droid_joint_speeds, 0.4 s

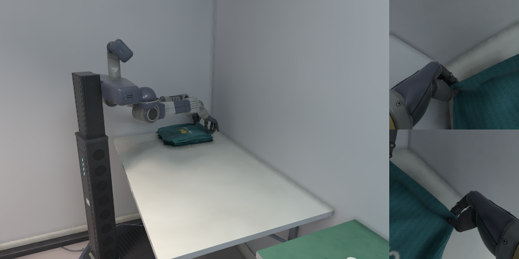R joints -9 85 -109 30 71 -53 61, 720 10 874, 2 0 -100, 99 -14 2, 3, tips 19 33 124, 21 51 126, 5 50 125, -12 47 122, -28 88 110. L joints 2 76 29 12 -16 -50 -20, 781 226 872, 1 0 -100, -99 14 -1, 3, tips 9 -34 124, 22 -50 125, 1 -53 127, -13 -47 122, -28 -49 109. Torso joints 551. Base. Camera -555 -1341 1524, 61 73 -32, 77 -64 1

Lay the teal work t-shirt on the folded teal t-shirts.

[0.00, 0.00, 0.00, -0.01, -0.01, 0.03, -0.02, 0.71, -0.009, -0.111, 0.040, 0.005, 0.102, 0.025, -0.003, 0.059, 0.012, -0.001, 0.059, 0.000, 0.003, -0.044, -0.001, -0.02, -0.02, 0.00, 0.03, 0.01, 0.05, -0.01, 0.72, -0.011, 0.123, 0.045, 0.007, -0.088, 0.024, -0.003, -0.073, 0.015, -0.001, -0.062, 0.002, -0.001, -0.058, 0.001, 0.000, 0.000, 0.000, 0.000]
